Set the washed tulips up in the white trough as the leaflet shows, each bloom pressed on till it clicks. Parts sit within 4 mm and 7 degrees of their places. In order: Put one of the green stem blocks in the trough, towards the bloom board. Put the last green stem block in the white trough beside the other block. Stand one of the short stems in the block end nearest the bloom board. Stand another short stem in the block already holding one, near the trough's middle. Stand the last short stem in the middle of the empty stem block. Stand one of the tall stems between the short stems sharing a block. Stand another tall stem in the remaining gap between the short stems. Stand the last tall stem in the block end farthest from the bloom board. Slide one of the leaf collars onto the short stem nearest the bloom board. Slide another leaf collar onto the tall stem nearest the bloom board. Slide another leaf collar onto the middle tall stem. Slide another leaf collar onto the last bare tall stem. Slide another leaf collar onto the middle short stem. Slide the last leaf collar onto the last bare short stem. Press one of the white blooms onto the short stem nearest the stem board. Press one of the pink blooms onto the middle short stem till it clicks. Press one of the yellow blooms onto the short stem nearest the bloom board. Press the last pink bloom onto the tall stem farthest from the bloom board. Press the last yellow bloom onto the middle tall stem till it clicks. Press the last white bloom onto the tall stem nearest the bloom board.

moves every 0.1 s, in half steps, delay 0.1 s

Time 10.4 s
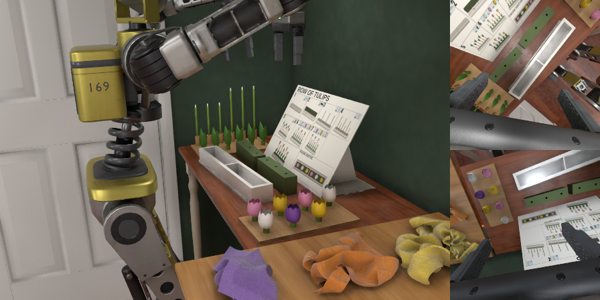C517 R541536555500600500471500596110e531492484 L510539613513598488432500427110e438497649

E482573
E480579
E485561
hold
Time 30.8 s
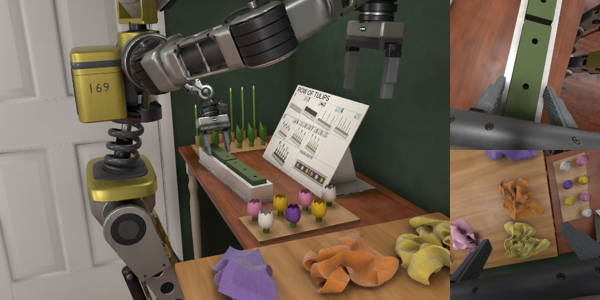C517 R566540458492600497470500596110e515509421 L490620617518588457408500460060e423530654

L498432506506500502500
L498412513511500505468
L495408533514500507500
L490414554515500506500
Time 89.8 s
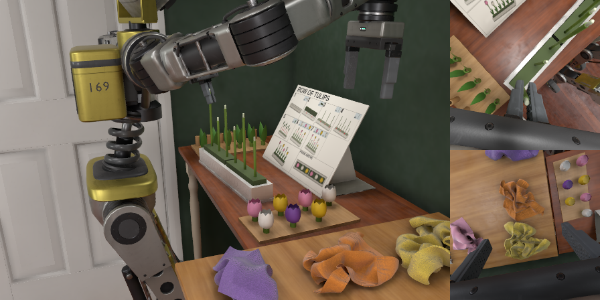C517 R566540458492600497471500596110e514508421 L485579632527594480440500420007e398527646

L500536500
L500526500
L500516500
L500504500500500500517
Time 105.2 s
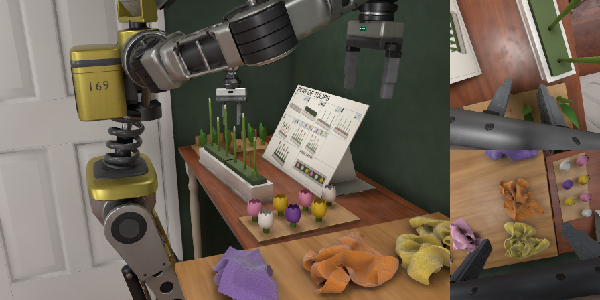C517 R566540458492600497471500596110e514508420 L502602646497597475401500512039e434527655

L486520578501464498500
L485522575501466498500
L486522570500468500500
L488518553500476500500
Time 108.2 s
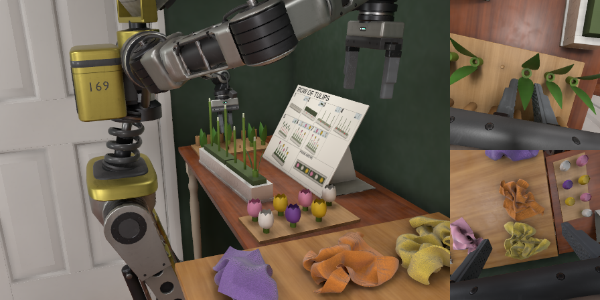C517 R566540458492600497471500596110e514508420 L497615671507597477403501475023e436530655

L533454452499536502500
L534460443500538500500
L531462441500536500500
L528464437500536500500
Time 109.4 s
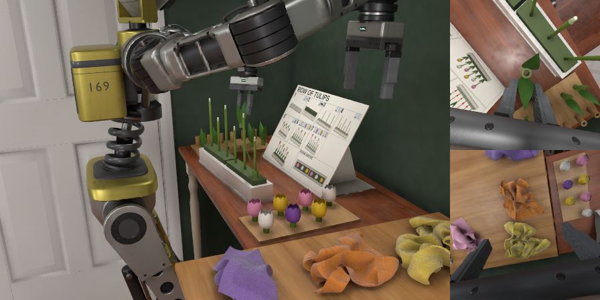C517 R566540458492600497471500596110e514508420 L514589633488597480415500553023e450523653

L513468431500536500500
L510468432500536500500
L510468432500536500500
L509468431500536500500e542478481
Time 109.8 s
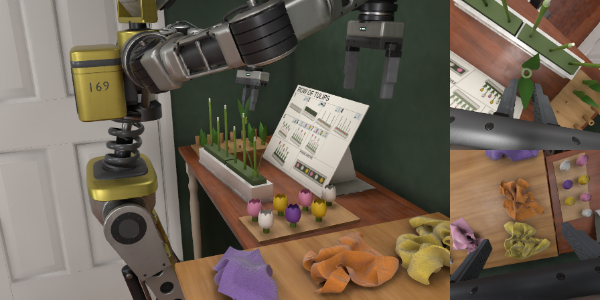C517 R566540458492600497470500596110e514508421 L516582618482597484434500575023e458521650

L506468431499538502500
L506466431497536501500
L503466432498536499500
L501468431500536500500
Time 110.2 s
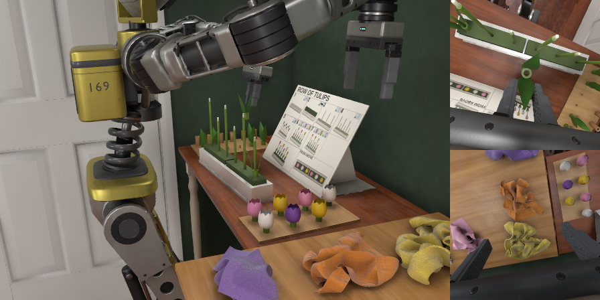C517 R566540458492600497470500596110e514508421 L518575602479597489457500590023e468516645

L500468430500536500500
L497468430500536500500
L493468432500536500500e540476462
L491470436500536500500e535472463
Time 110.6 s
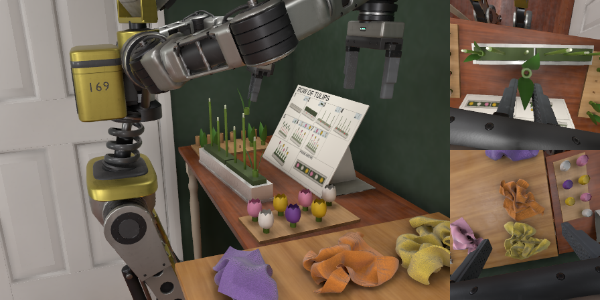C517 R566540458492600497470500596110e514508421 L518567587477597496484500599023e478513638

L487472441499532502500e530478467
L486478454499524502500e522486474
L486486471500516500500e513494485
L493494488500508500500
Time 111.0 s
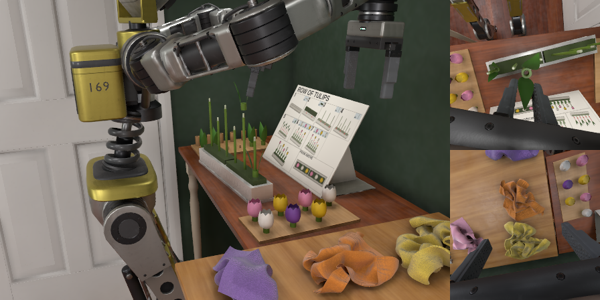C517 R566540458492600497470500596110e515508421 L515561574476597502508500600023e485508631

L499498497
hold
hold
hold
L501504488
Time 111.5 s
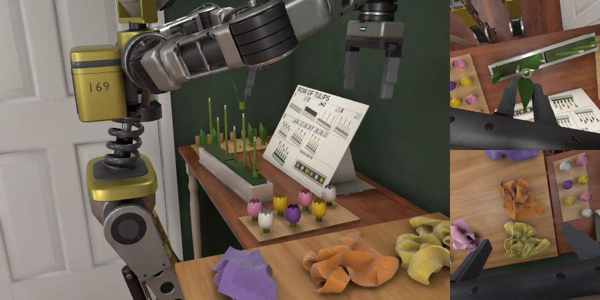C517 R566540458492600497471500596110e515508421 L515560573476597503512500599023e486508630

L503506478
L503508478
L502510487
L501508496
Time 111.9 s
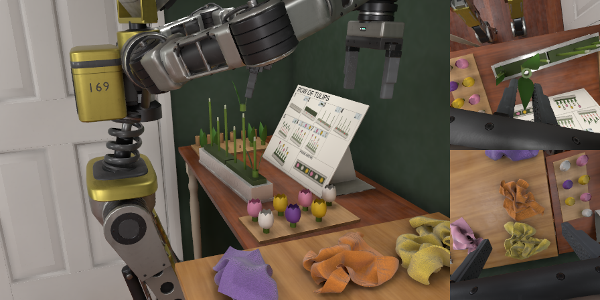C517 R566540458492600497471500596110e515508421 L515561569476597503512500599023e488508627

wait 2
L500500500
hold
L500506500
L500510500
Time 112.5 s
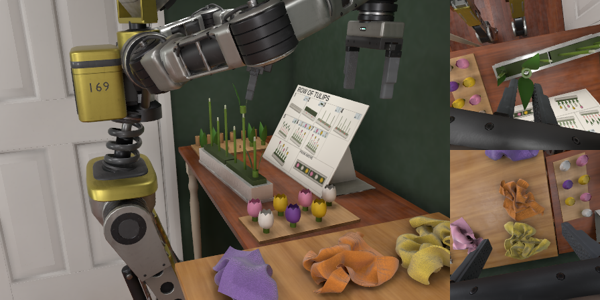C517 R566540458492600497470500596110e515508421 L515563568476597502512500599023e488509627

L500510500
L500510500
L500512500
L500512500
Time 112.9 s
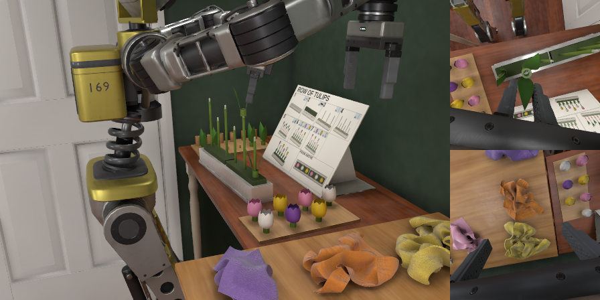C517 R566540458492600497470500596110e515508421 L515565568476597503512500599023e488510627

L500512500
L500510500
L500506500
hold
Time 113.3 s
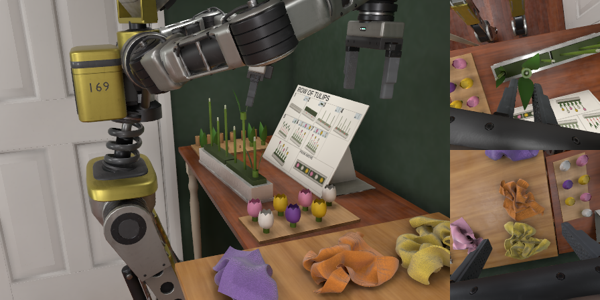C517 R566540458492600497470500596110e515508421 L515567568476597502512500599023e489511627

hold
L500516500
L500534500
L500554500
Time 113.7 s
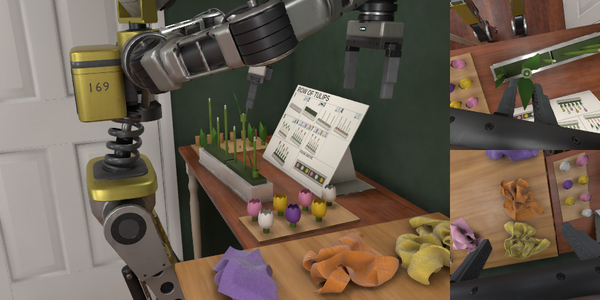C517 R566540458492600497470500596110e515508421 L515570568476597503512500599023e489512627

L500566500
L500570500e506528499
L501570498
L503570499
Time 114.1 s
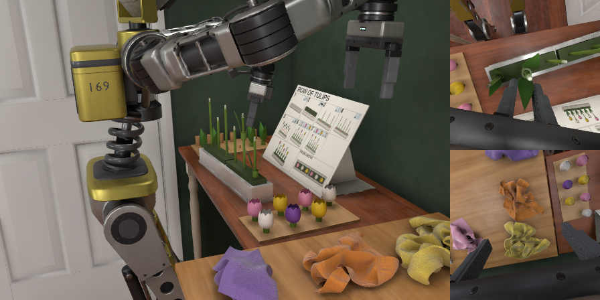C517 R566540459492600497470500596110e514508421 L515584568476597503512500599023e490518627

L500572500
L500570500
L500566500
L500554500
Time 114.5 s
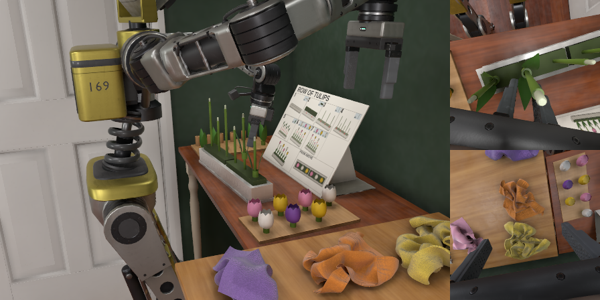C517 R566540458492600497470500596110e514508420 L515600568476597503512500599023e492527626

L500538500
L500520500
L500506500500500500511
hold
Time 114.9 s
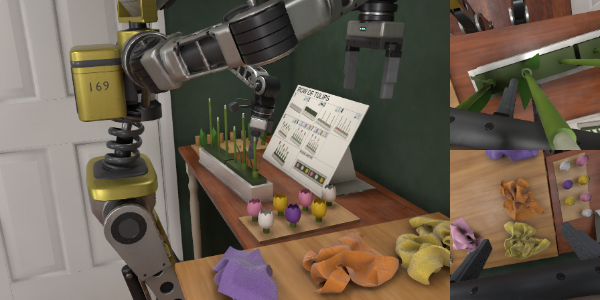C517 R566540458492600497471500596110e514508420 L515607568476597503512500599023e492531625

hold
hold
hold
hold
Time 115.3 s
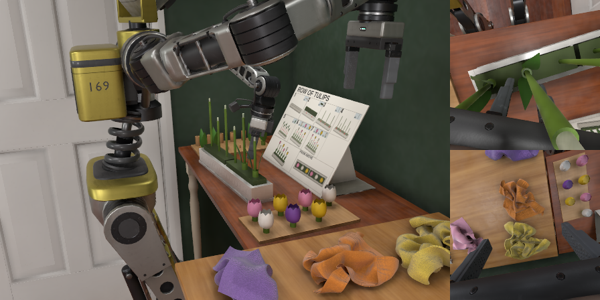C517 R566540458492600497471500596110e514508420 L515607568476597503512500599034e492532625

L500478500
L500456500
L500434500
Re500502500 L500418500500500500500e494452508
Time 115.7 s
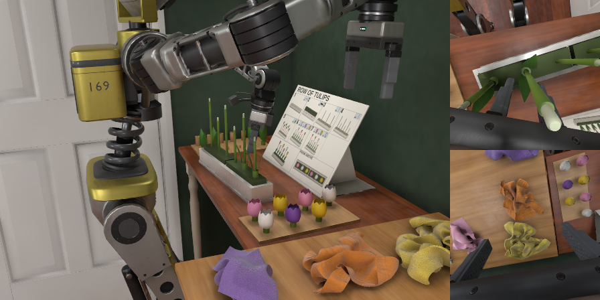C517 R566540458492600497471500596110e514508420 L515601568476597502512500599034e492529626

L499412502e493448507
L499410502500500500500e491450506
L500410500
L500414500
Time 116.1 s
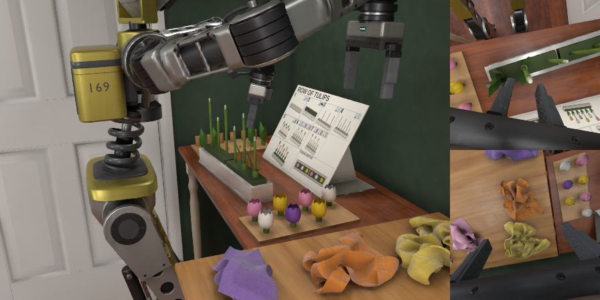C517 R566540458492600497471500596110e515509421 L515581568477597502512500599034e490518627

L499432509502492501500
L501454520503482499500
L502484543504474498500
L503508563505468496500
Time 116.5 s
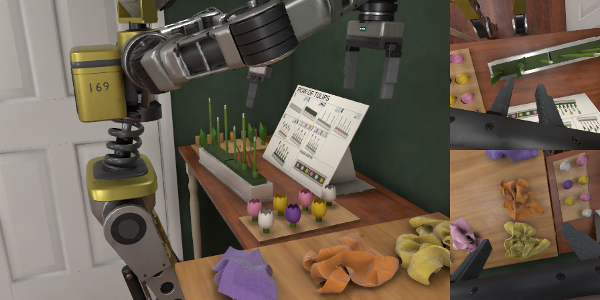C517 R566540458492600497470500596110e515509421 L515568572477597502503499600034e487511629

L505522571505464496500
L505526571505464496505
L505528571506464495500e455508537
L504528573506464495500e456506533
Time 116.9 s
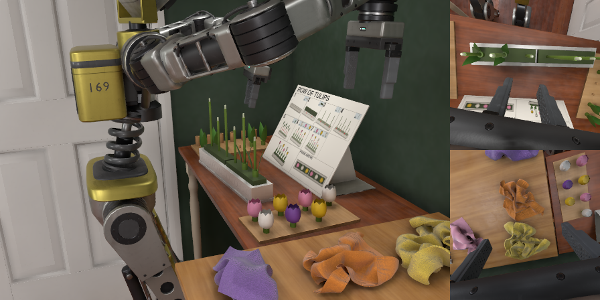C517 R566540458492600497470500596110e515509421 L516572587480598499475496597039e478513638

L504528573506464495500
L505528571505464496500
L505528571505464496500
L504530573505464496500
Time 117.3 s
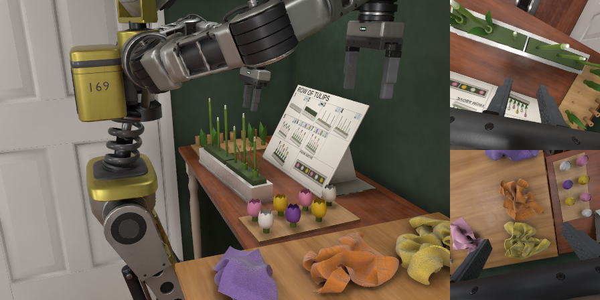C517 R566540458492600497470500596110e515508421 L517579603484599498449493586039e469516645

L504530573506462495500
L505528571506462495500
L505528571505464496500
L506528572505464496500
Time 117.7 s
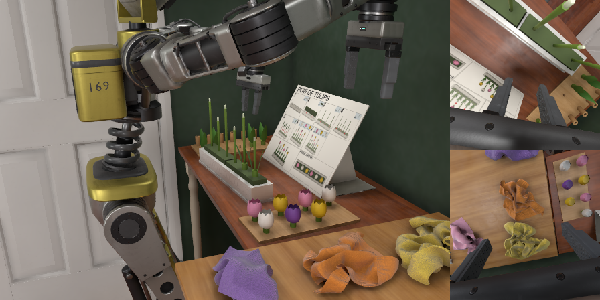C517 R566540458492600497471500596110e515508421 L518585619488599498427492568039e460519649

L504528573506464495500e474504509
L504528573506464495500
L505528571506464495500
L504530573505464496500
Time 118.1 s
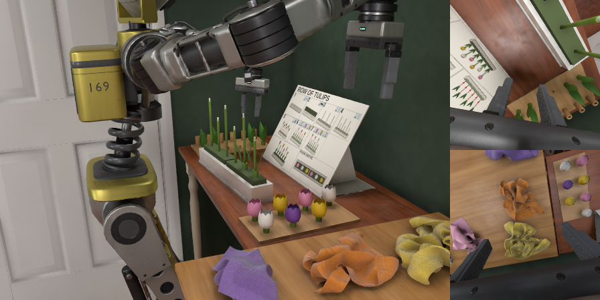C517 R566540458492600497471500596110e515509421 L519591635492600499411493544039e455521651

L504528573505464496500
L505528571506464495500
L505530571506462495500
L505530574506462495500
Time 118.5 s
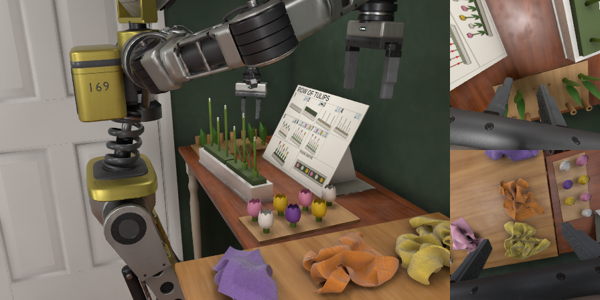C517 R566540458492600497471500596110e515509421 L520598651495600501402495517039e453524652

L505528574508464496500
L505528571507464497500
L504530568505466496500
L503530563506468495500
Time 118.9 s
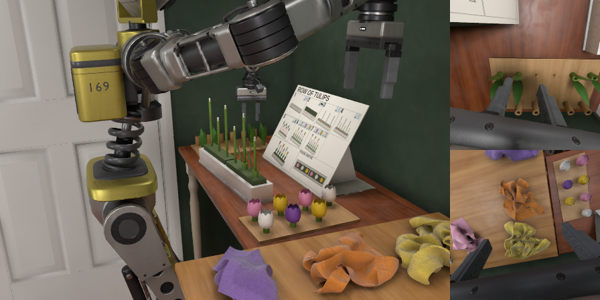C517 R566540458492600497470500596110e515509421 L521605668497600504401497488039e455527651

L501524549505474496500
L502516533502484497500
L501508516501492498500
hold
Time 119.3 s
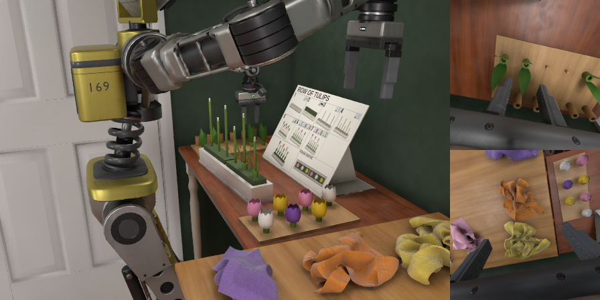C517 R566540458492600497470500596110e515509421 L521609677499600506404500472039e458531650

hold
hold
hold
L502512501
L502528501
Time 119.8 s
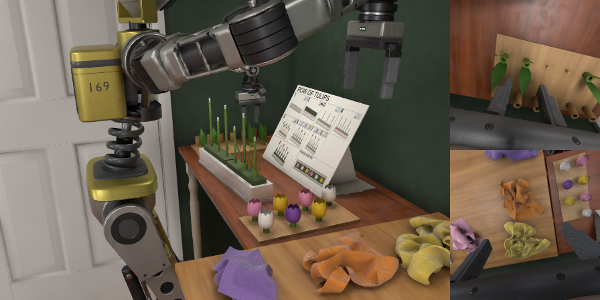C517 R566540458492600497470500596110e515509421 L521610677498600506404500471039e458531650

L500542500
L500548500e516516491
L500542500
L500530500
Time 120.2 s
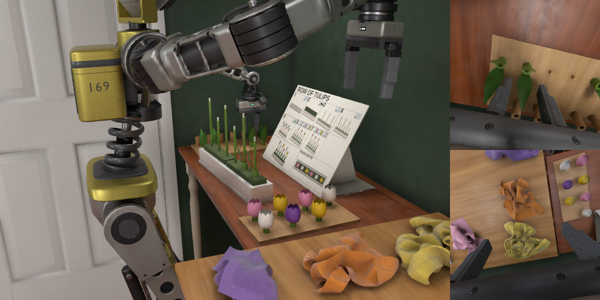C517 R566540459492600497470500596110e515508421 L521619677498600506404500472039e461534649

L500516500
hold
hold
L500498500500500500461
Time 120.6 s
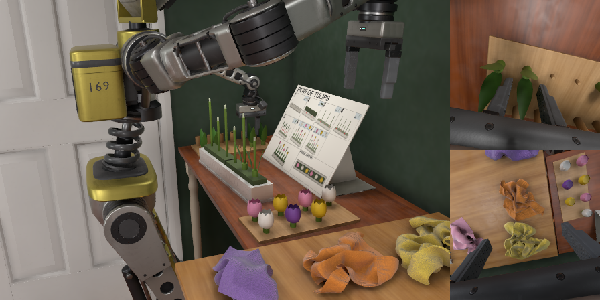C517 R566540458492600497470500596110e515508421 L521622677498600506404500472039e462536648

hold
hold
hold
hold
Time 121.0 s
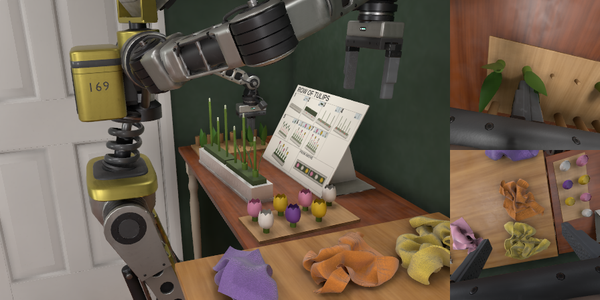C517 R566540458492600497470500596110e515508421 L521622677498600506404500472000e462536648

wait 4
L500492500
L500484500
L499480502
L500476500
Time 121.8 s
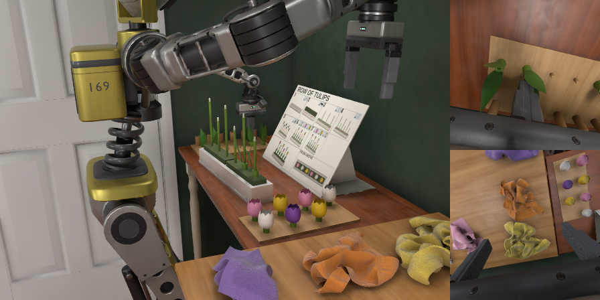C517 R566540458492600497471500596110e515508421 L521620677498600506404500472000e462535648

L500466500
L500458500
L500460500
L500470500
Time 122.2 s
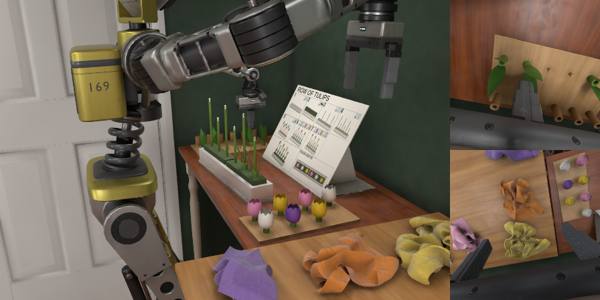C517 R566540458492600497470500596110e515508421 L521613677498600506404500472000e459532650

L500486500
hold
L500500500
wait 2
L499498502498500496539
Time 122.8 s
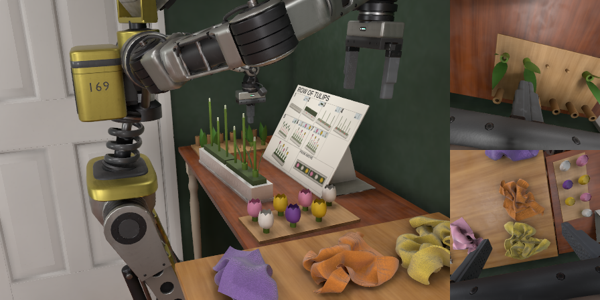C517 R566540458492600497470500596110e515508421 L521609677498600506404500472000e458530650

L499498502493498493500
L496500502486496488500
L492502504480494484500
L489502505477494480500
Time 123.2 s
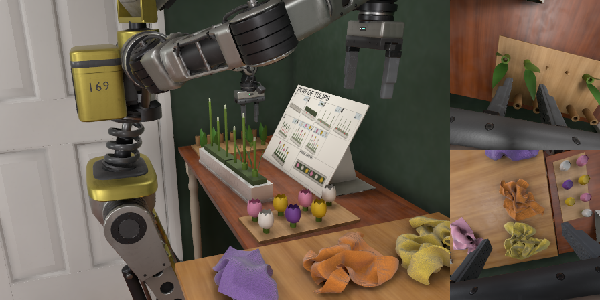C517 R566540458492600497470500596110e515508421 L521609678504600501405504470039e456530651

L491502506477494480500
L492502504477494480500
L493504503476494479500
L492504504477492480500
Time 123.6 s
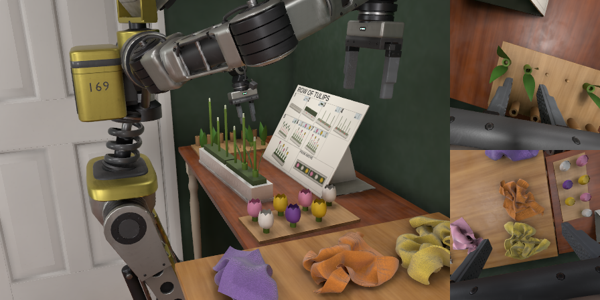C517 R566540458492600497471500596110e515508421 L519609679519597484407512464039e450533652

L494504505481494482500
L497502505486496485500
L499502502491498492500
L500502500495498497500
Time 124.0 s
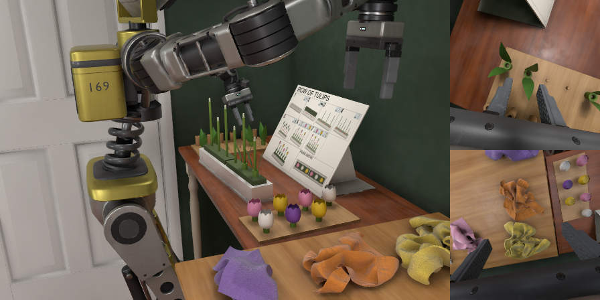C517 R566540458492600497470500596110e515508421 L517610680533590471411519458039e447536653

hold
hold
hold
hold
L498514499
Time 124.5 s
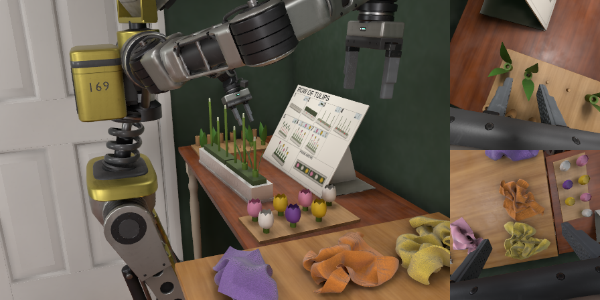C517 R566540458492600497471500596110e515508421 L517610680534589470412519457039e447537653

L498528499
L500542500
L500550500
L500544500500498500500
